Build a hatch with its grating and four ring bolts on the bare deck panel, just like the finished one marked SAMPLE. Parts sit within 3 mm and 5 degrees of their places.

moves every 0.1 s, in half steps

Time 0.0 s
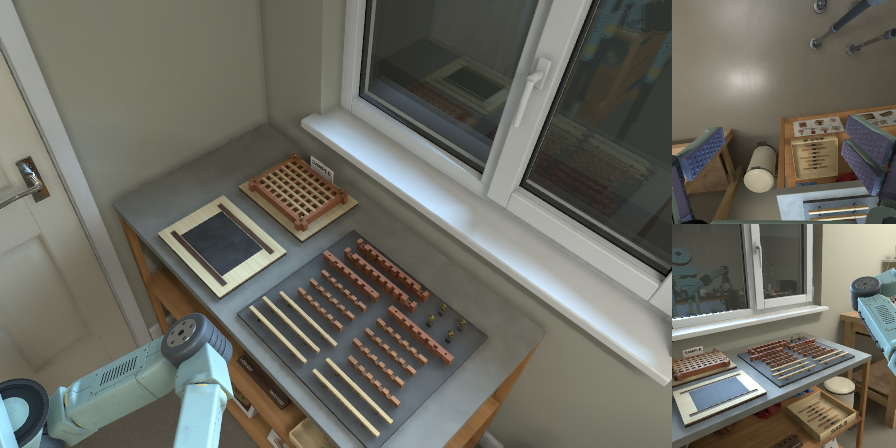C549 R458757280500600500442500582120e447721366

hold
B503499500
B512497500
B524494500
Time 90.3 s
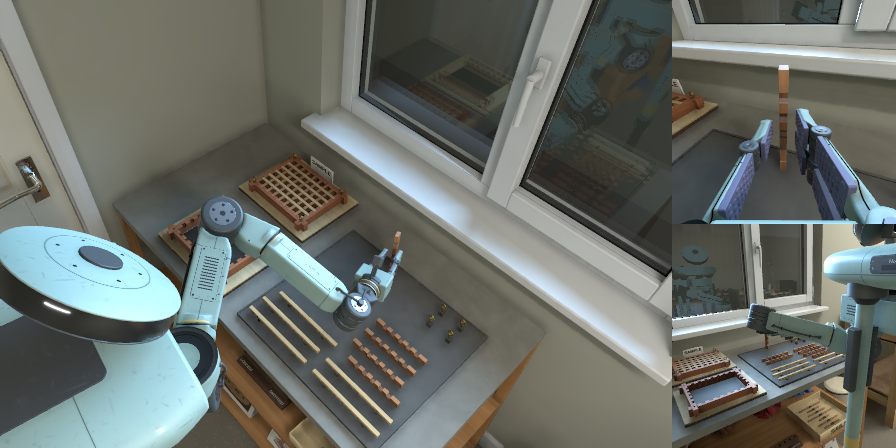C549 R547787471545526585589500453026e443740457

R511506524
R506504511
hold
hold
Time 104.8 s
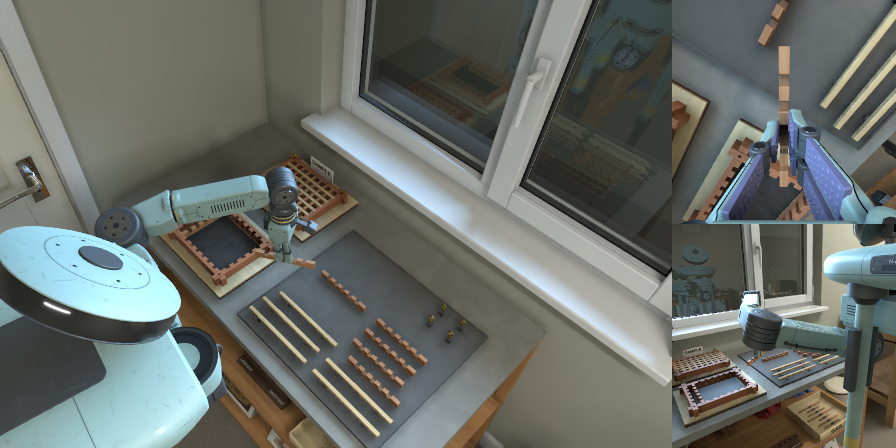C549 R478789473500600500475499403009e392736443

R432500546501462501500
R431500544501462501500
R431500544501464501500
R432500546500462503500
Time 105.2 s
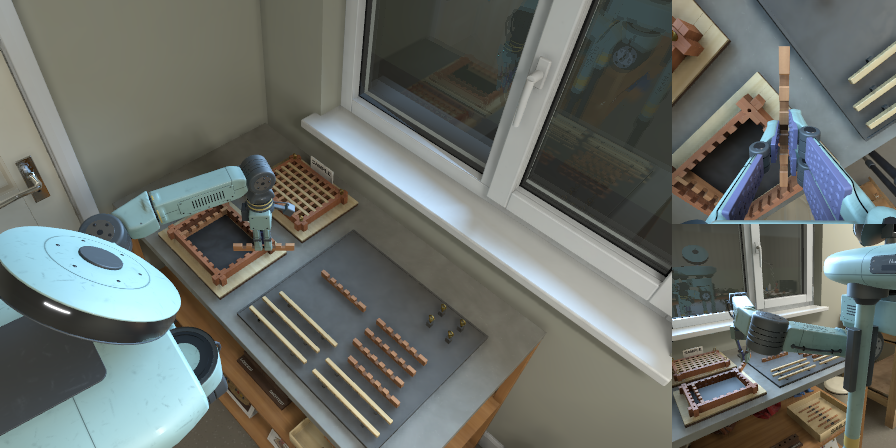C549 R461789484499600499506499400009e385736438

R432500546500462503500
R429500546501462501500
R431500544500462500500
R429500546500462500500
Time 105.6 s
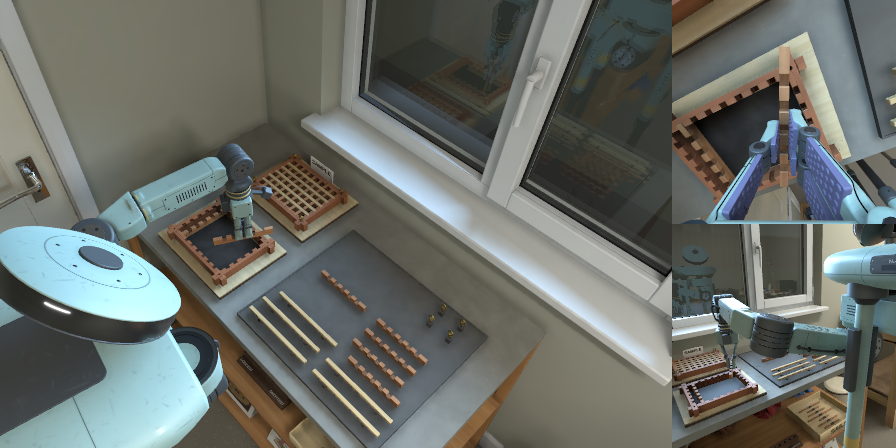C549 R448789493499600499530499405009e380736434

R432502546501464501500
R429504546501462501500
R429506546500464503500
R428510547500466503500
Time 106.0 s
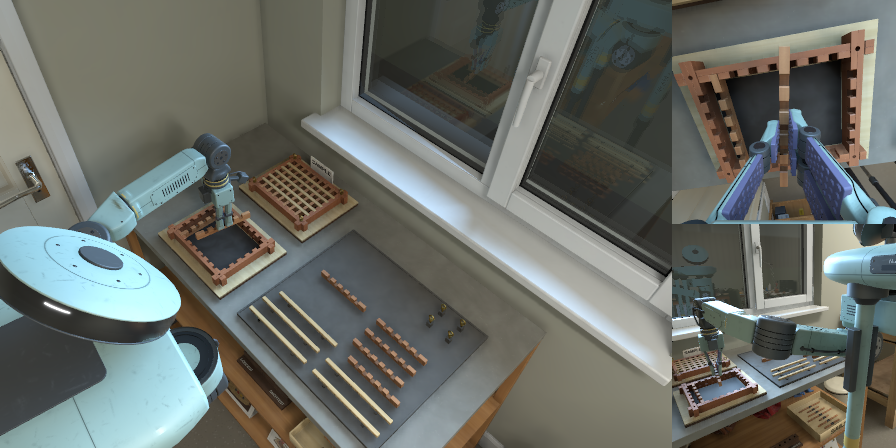C549 R431790504499600498558499419009e378736433

R440516540501474501500
R457524528501484501500
R475524518
R490516507
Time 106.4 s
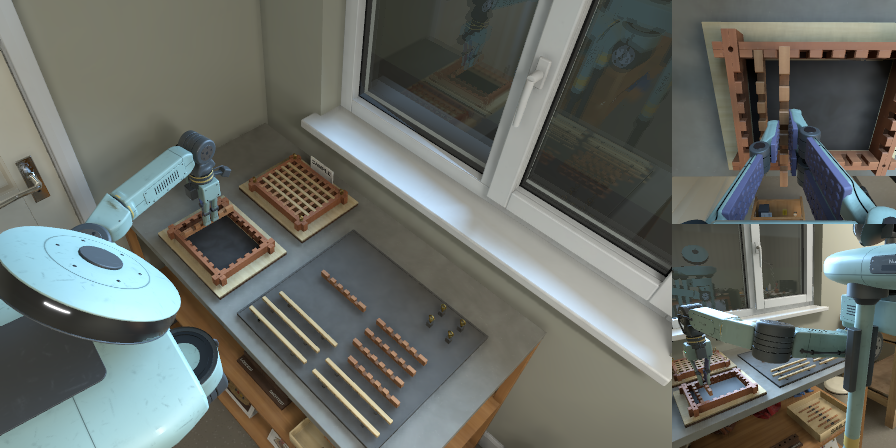C549 R422793510499600498568499427009e378739433

R499508501
hold
hold
hold
R500502500
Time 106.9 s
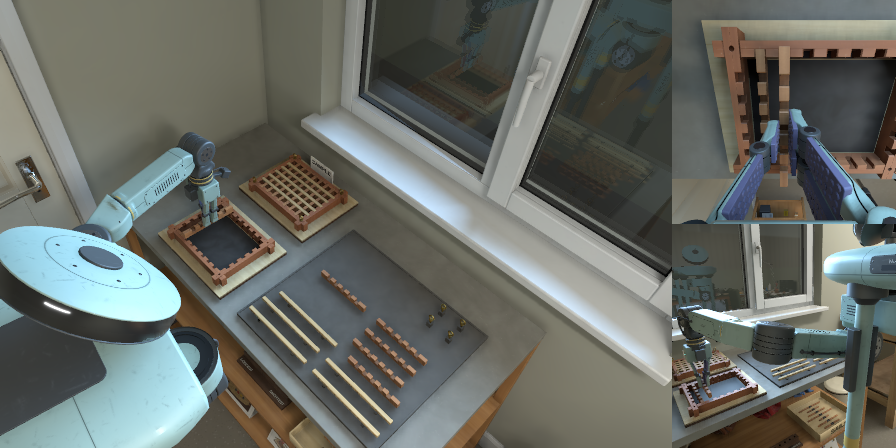C549 R421795510498600498568500427009e378739433

R500506500
R500510500
R500510500
R500506500
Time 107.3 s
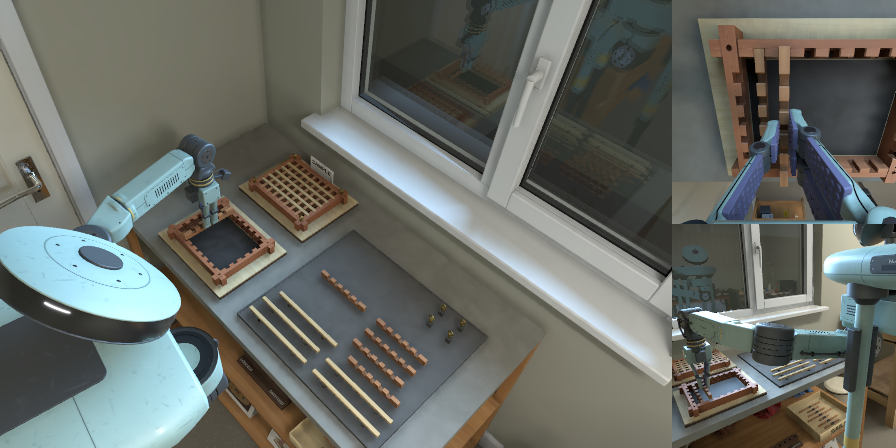C549 R421797510498600498568500427009e378740433

R501504501
R503504503
R501504501503500497500
R500506500
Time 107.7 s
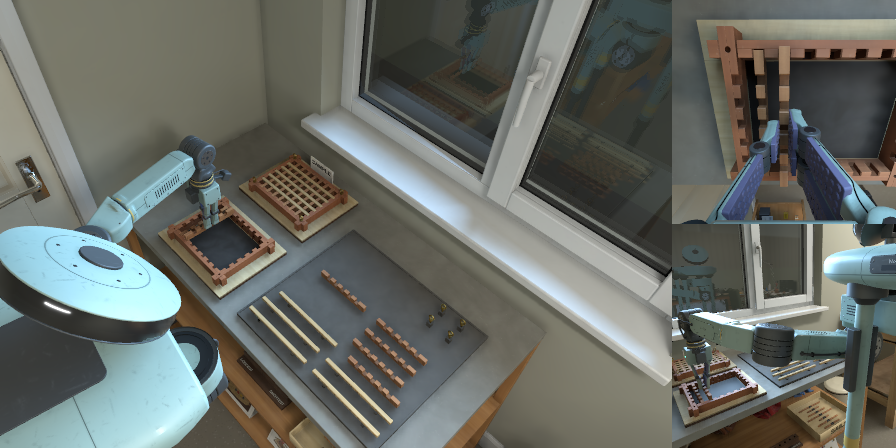C549 R422797511499600499568500427009e377740433

R499508499503500497500
R499510499
R499510499
R500510500
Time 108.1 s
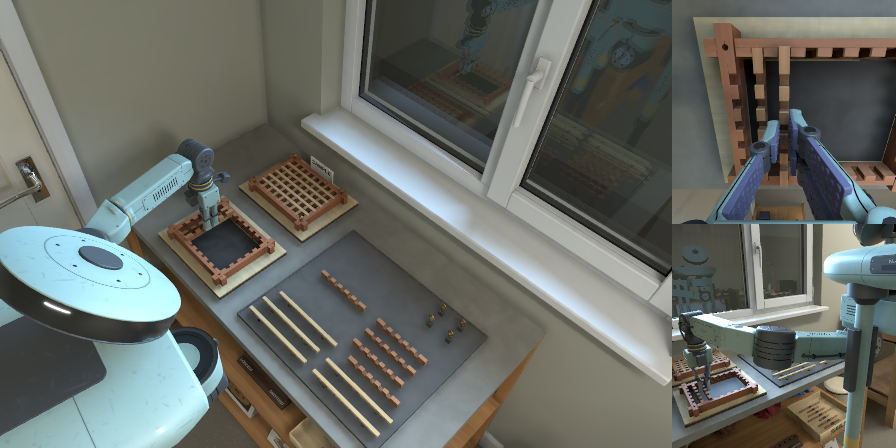C549 R421800510500600500568500427009e376742432

R500512500
R500512500
R500510500
R500508500
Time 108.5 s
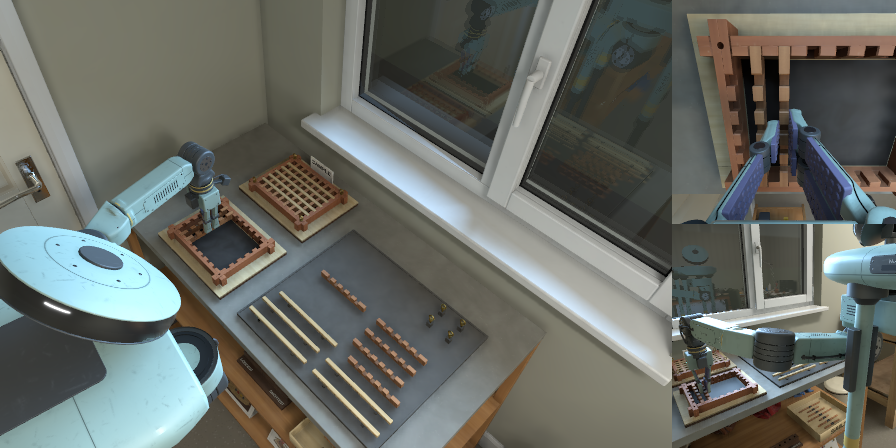C549 R421802510500600500568500427009e376743432

hold
hold
R500500500
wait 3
R500500500500500500510
R500500500500500500505
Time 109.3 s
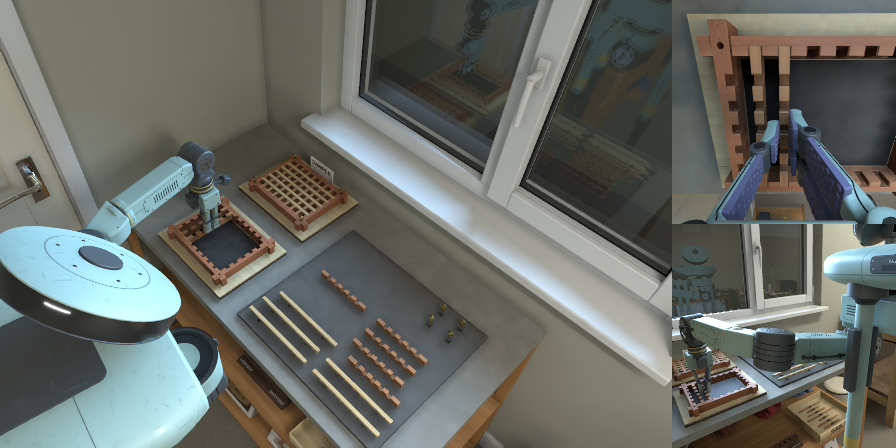C549 R421802510500600500568500427011e376743432

hold
hold
R500494500
R501480499
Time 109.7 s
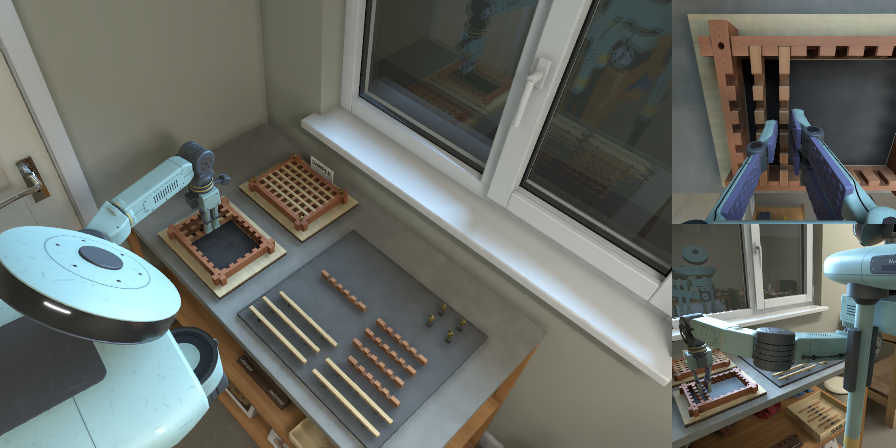C549 R421801510500600500568500427015e376742432

R513466493500502500500
R538454481500510500500
R561456470500520500512
R574468463500530500500
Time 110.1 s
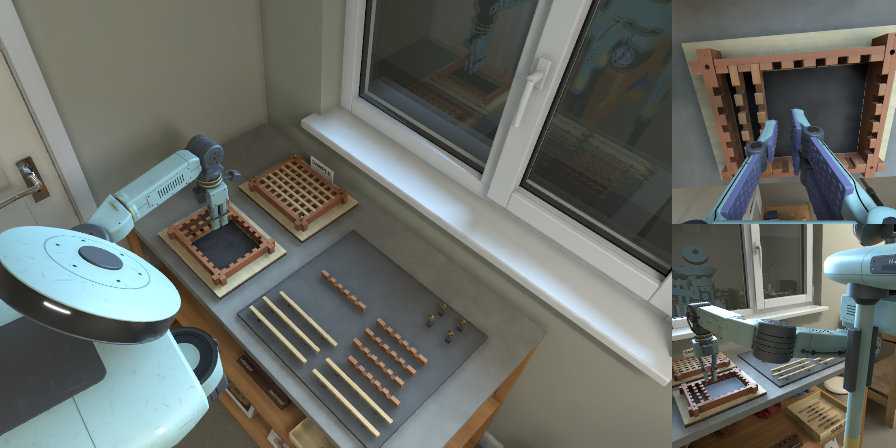C549 R429793507500600500562500422015e377738432

R575486461500536500500
R577494460500538500500
R578498458500538500500
R578500458499538499500
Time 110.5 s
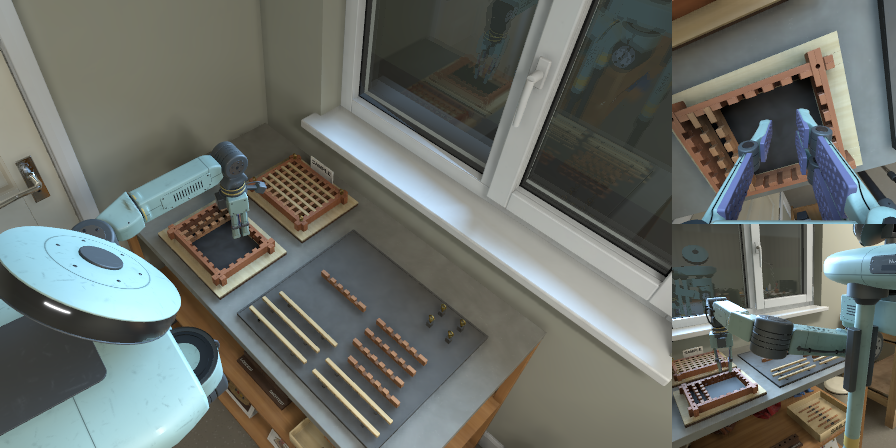C549 R445791498500600501540501408027e380736434

R577500460499540499500
R577500460500540500500
R577500460500538500500
R577500460499538499500
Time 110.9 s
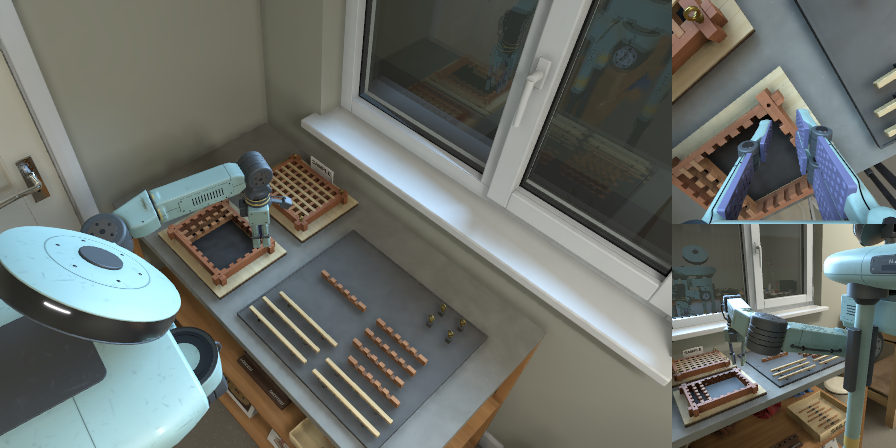C549 R461791490500600501512501401027e386736439

R577500460499540499500
R577500460500540500500
R577500460500538500500
R577500460500538500500
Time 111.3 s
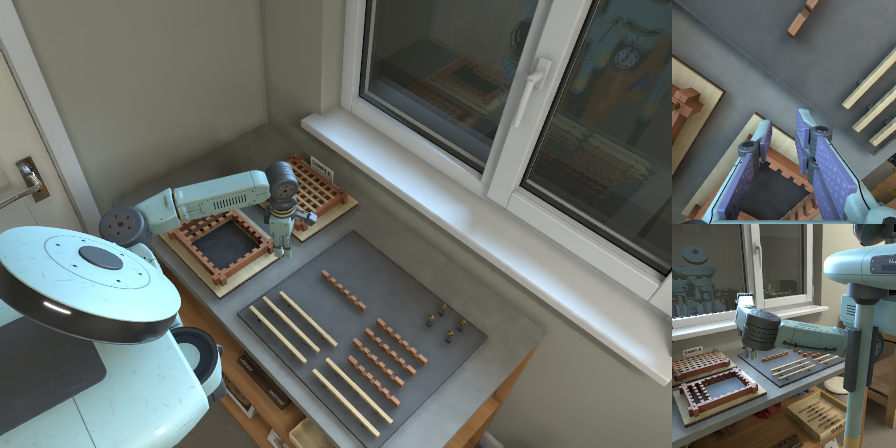C549 R479791480500600501480501402027e394737444

R577500460499538499500
R577500460499538499500
R577500460500538500500
R575502461500538500500
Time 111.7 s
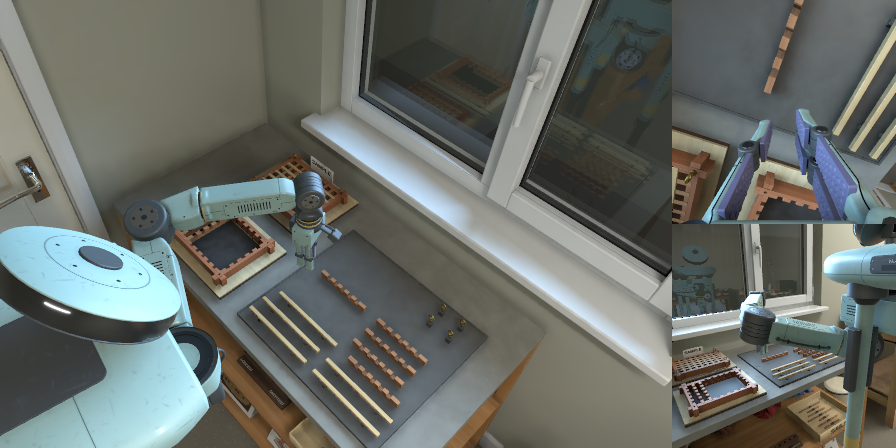C549 R493791472500600500457500410027e406737450

R577504460500538500500
R577508460499540499500
R575514461499536499500
R567524464500528500500
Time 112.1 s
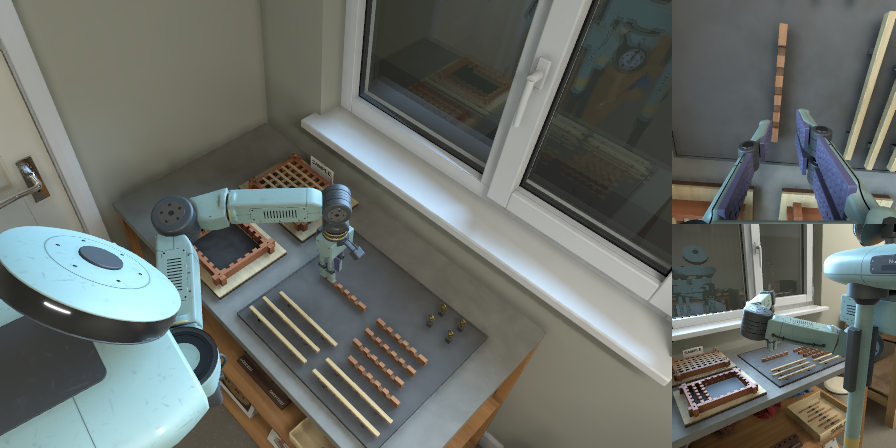C549 R511793463500600500432500427027e420738454

R554530472501518499500
R532528484501510499500
R511520494
hold
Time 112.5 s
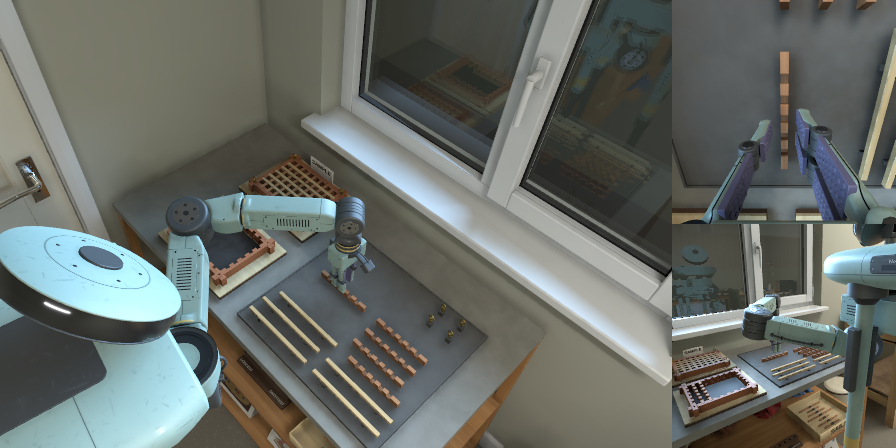C549 R517798460500600501427500432027e427741456

hold
hold
R500510500
R500520500
R500528500
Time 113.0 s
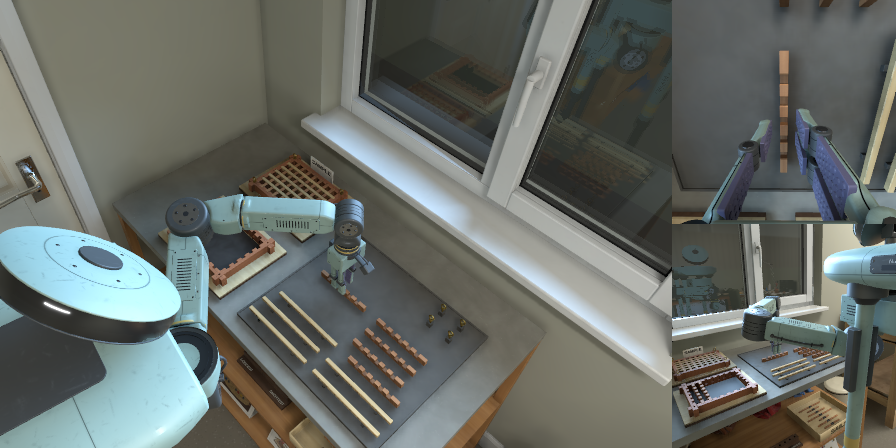C549 R517800460500600500427500432027e426742456

R501530501
R500524500
R500516500
hold
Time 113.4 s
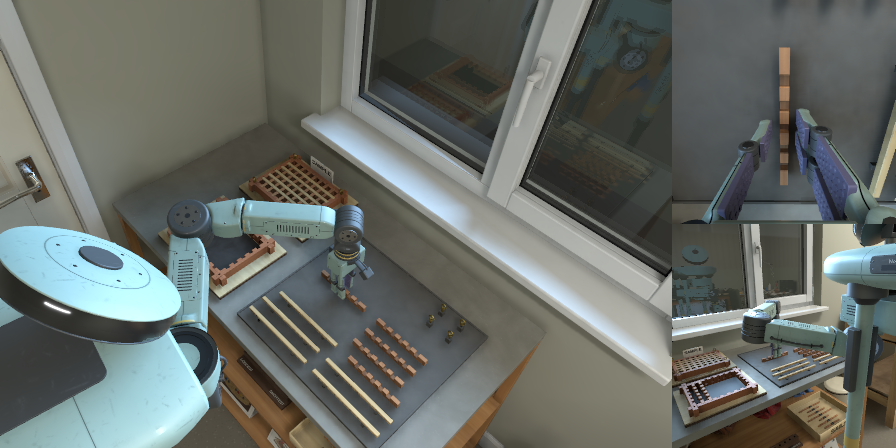C549 R517805460500600500427500432027e426744457

R500502500
R500500500499500499473
hold
R500500500500500500500
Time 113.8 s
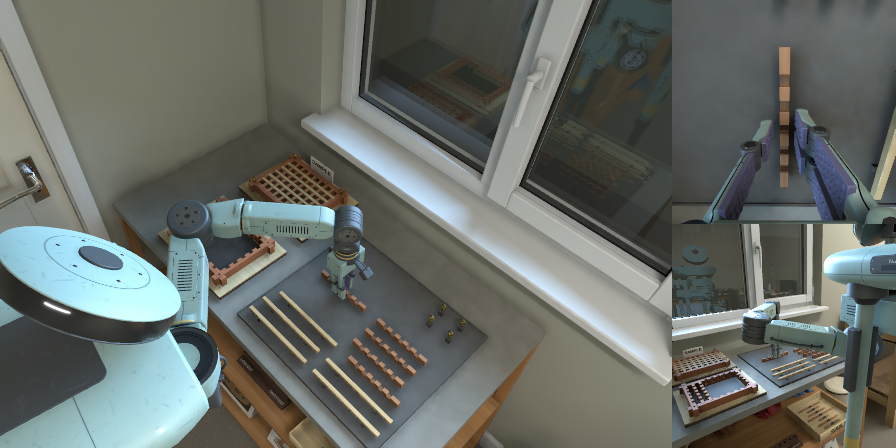C549 R517806460500600500427500432021e426745457

hold
hold
hold
R500498500
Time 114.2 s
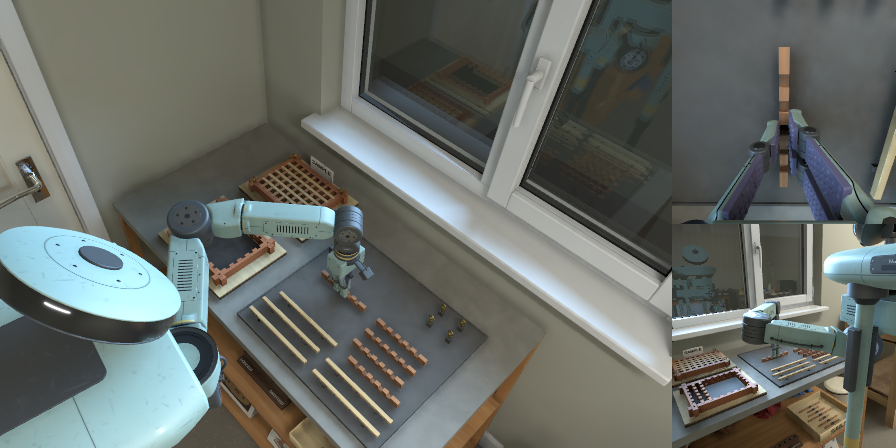C549 R517806460500600500427500432010e426744457

R500484500
R497466503
R485444508500496500500
R469430515500488500500
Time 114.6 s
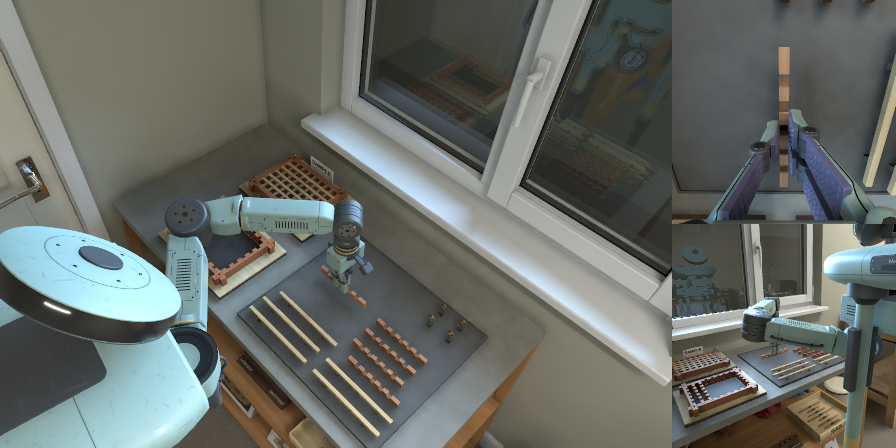C549 R516799461500600500428500431009e425741456

R451436525500478500500
R437458531499468501500
R430480533499464501500
R427490536499462501500
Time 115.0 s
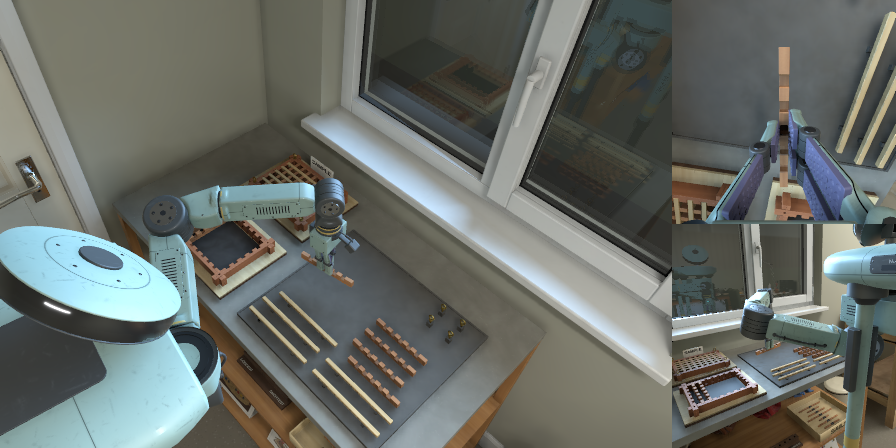C549 R505790466500600500441500419009e414736453

R429496535499462501500
R427498536500462503500
R427500536500462503500
R426502537499462501500
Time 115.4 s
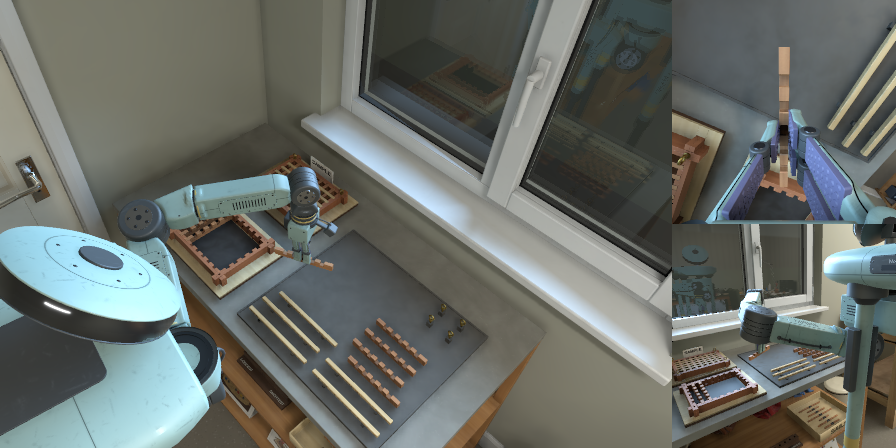C549 R488789474499600500469499405009e402735448

R430502536500464500500
R427500536501462501500
R427498536500462503500
R427500536499462501500
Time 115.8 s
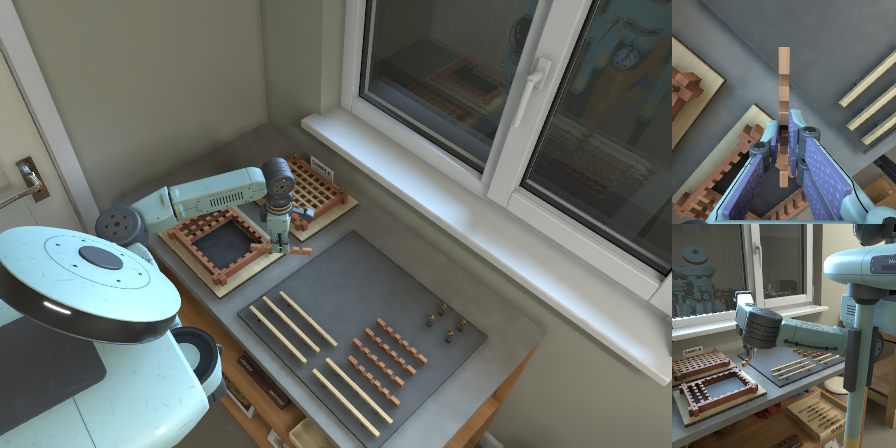C549 R473789482499600499496499400009e392735443

R429500537500462500500
R426500537501462501500
R429500535500464503500
R427500536500462503500
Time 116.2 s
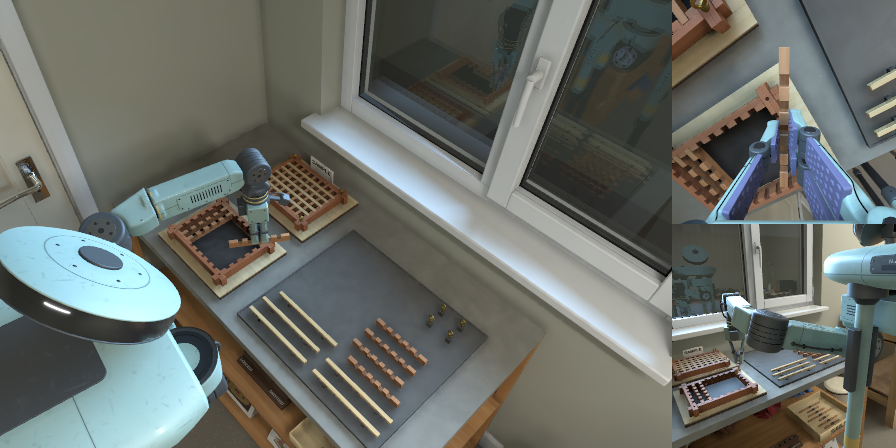C549 R460789489499600499520499402009e385734438

R427500536501462501500
R427500536501462501500
R429502535500462503500
R427506536500464503500
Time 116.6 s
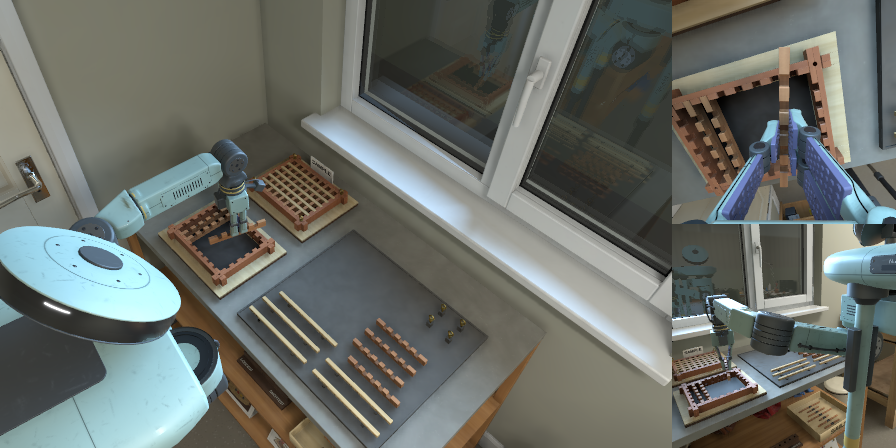C549 R444789496499600499546499411009e380734434

R426510537501464501500
R430512536501468501500
R446520528501480501500
R464526518500490500500
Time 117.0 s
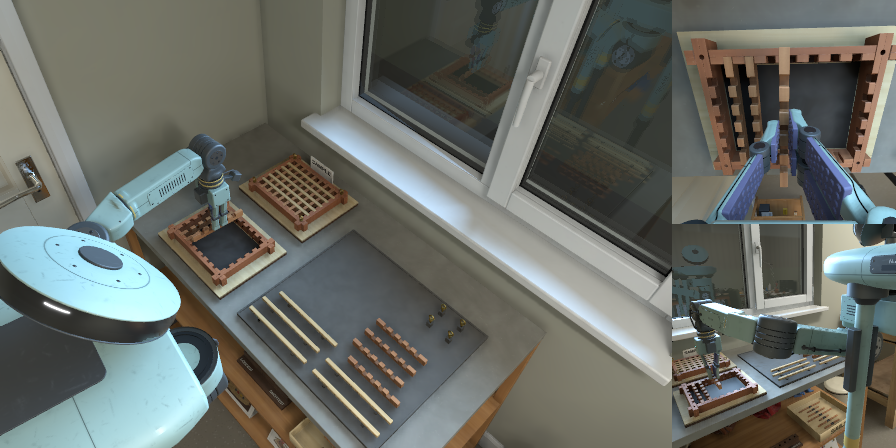C549 R429791504498600498566500425009e378736432

R480522509500496500500
R494512503
hold
hold
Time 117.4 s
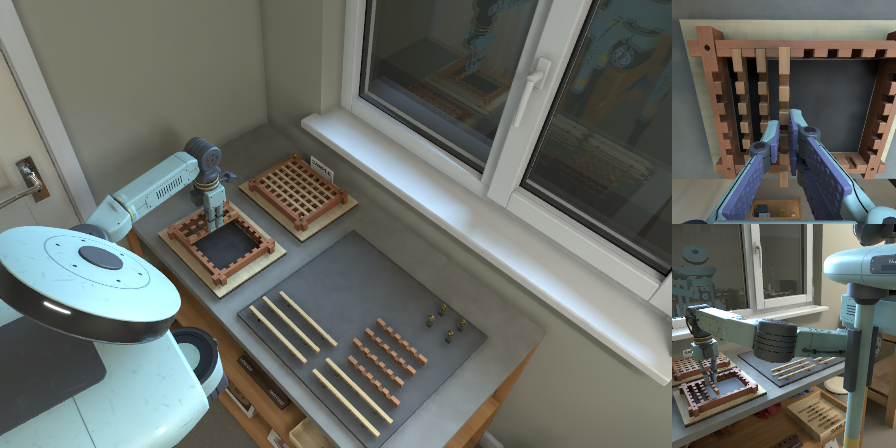C549 R426795506498600498568500427009e377737432

R500500500
hold
hold
R500504500
R500508500
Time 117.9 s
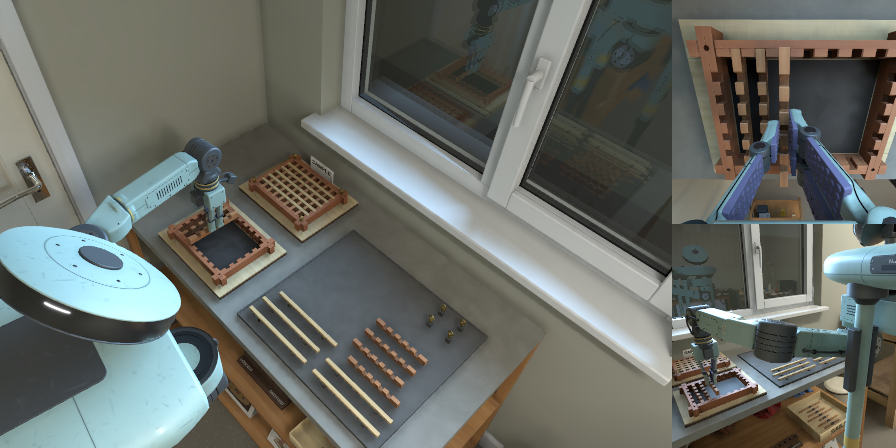C549 R426795506498600498568500427009e377738432

R500510500
R500508500
R501506501
hold
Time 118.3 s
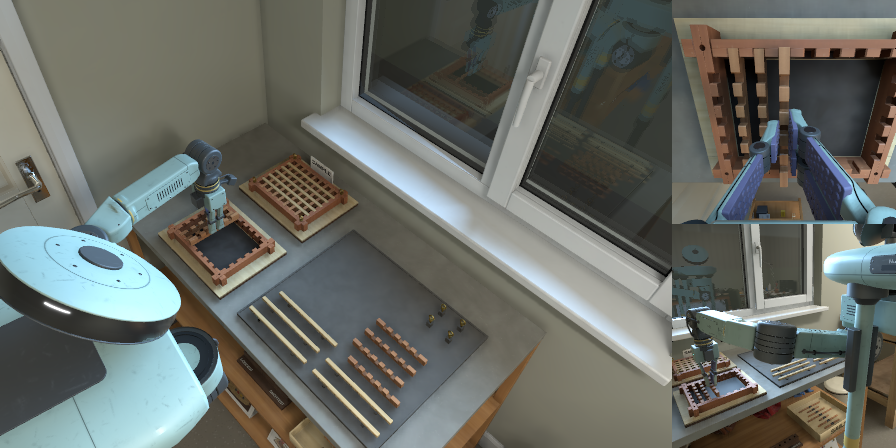C549 R426797506498600498568500427009e377738432

R501504501501500499500
R500504500503500497500
R500506500503500497500
R500508500503500497500
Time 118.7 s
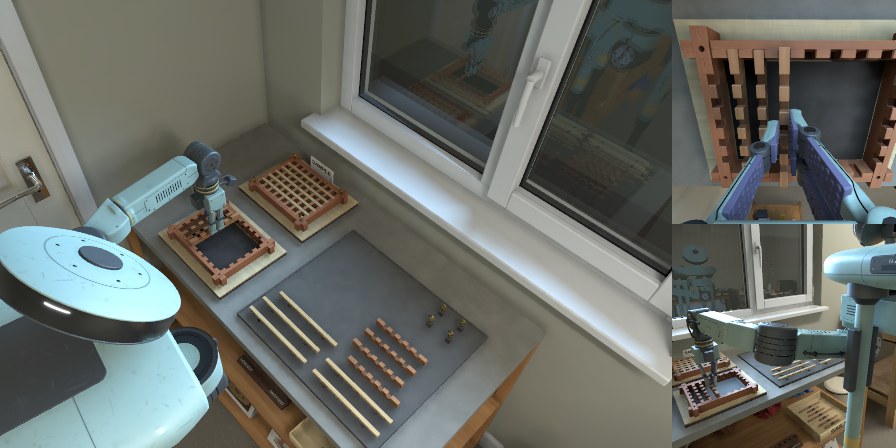C549 R426798506500600500568500427009e376739431

R499510499
R499512499
R500512500
R500512500
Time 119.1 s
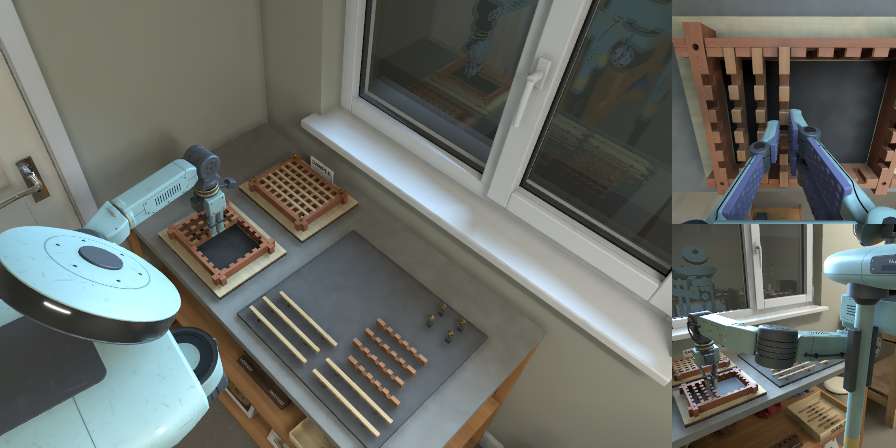C549 R426801506500600500568500427009e375740431

R500510500
R500510500
hold
hold
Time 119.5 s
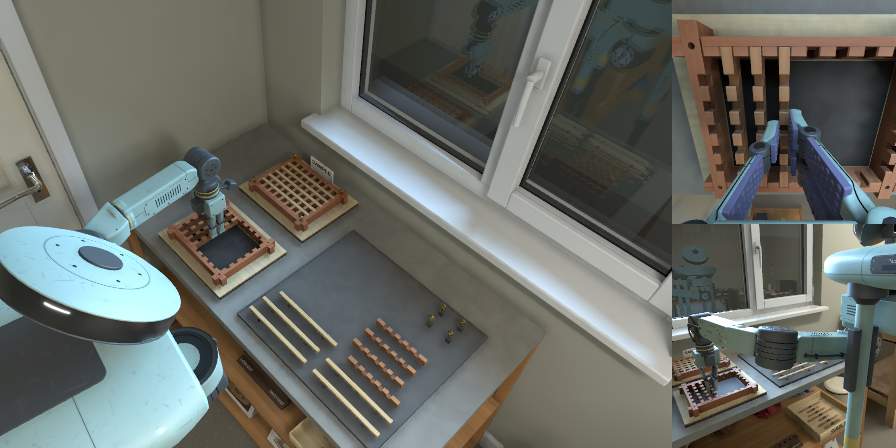C549 R426802506500600500568500427009e375741431

R500504500500500500510
R500504500500500500505
hold
hold
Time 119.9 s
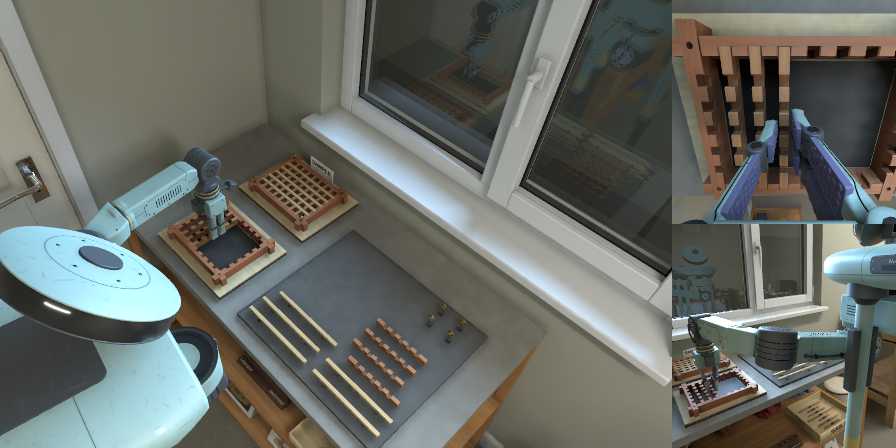C549 R426802506500600500568500427015e375741431

R500496500
R500482500
R504466496
R525454477500504500500
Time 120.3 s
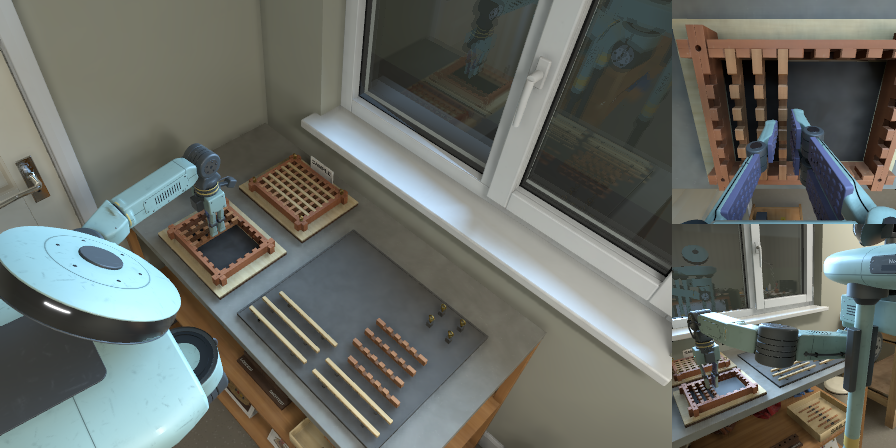C549 R427798505500600500568500427015e375740431

R548452458500510500512
R568464440500522500500
R580480430499530501500
R584492425499534501500
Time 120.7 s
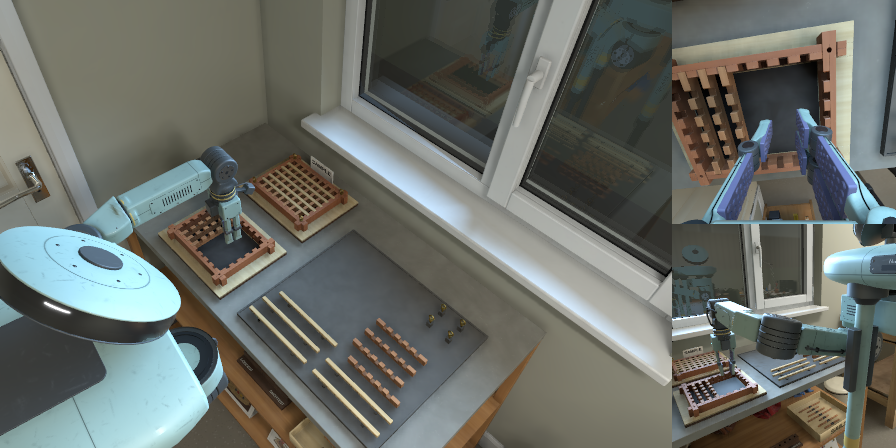C549 R441791492500600501555501416027e376734429

R588498424500538500500
R584500425499538499500
R584500425499538499500
R588500424499538499500
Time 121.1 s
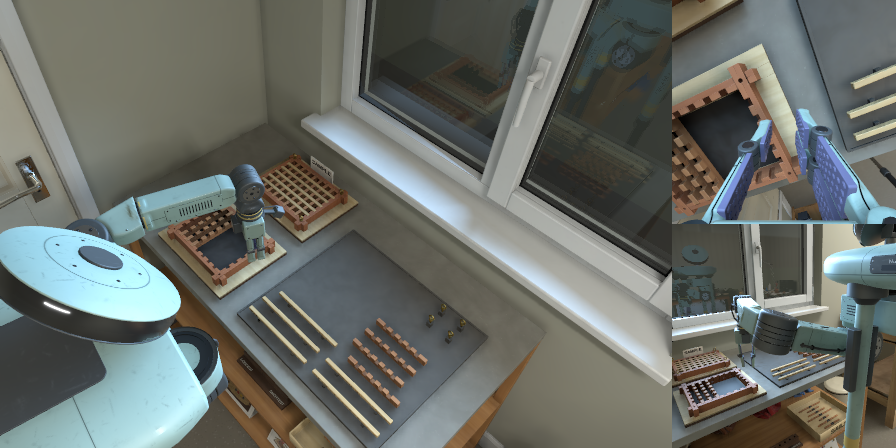C549 R457791478500600501533501406027e379733432

R586500424499536499500
R586500424497538500500
R586500424497538500500
R584500425499536499500
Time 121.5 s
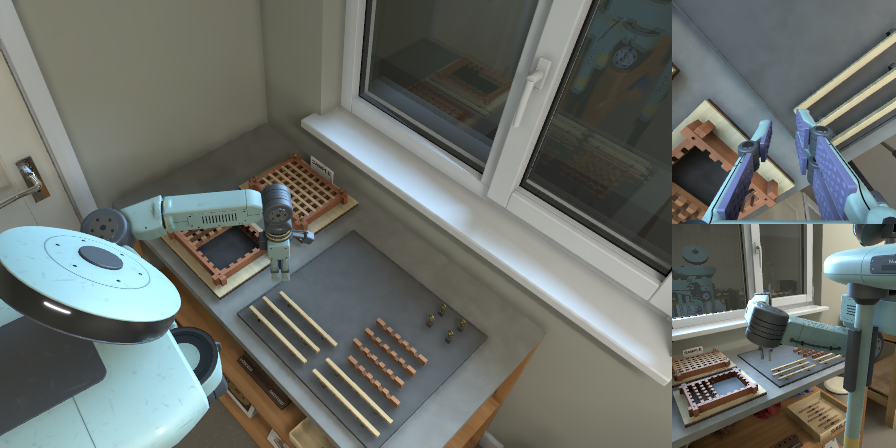C549 R477791460500600500503500400027e388732439

R584500425499536499500
R586500424500538500500
R587500425500538500500
R584500428499536499500
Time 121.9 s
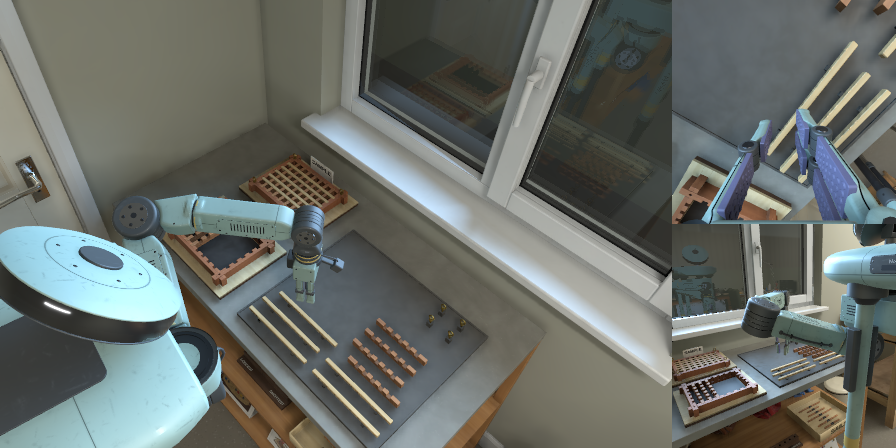C549 R493791446499600501479501402027e403730446

R584500425499538499500
R584500425499538499500
R584500425499536499500
R584500425499536499500
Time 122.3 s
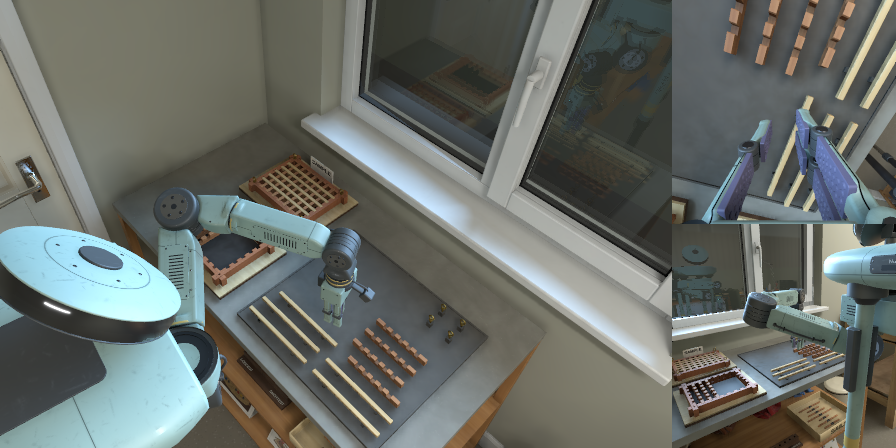C549 R511791430500600500453500412027e424729452

R583502427500536500500
R584508425500536500500
R583512427500534497500
R572522436500526497500
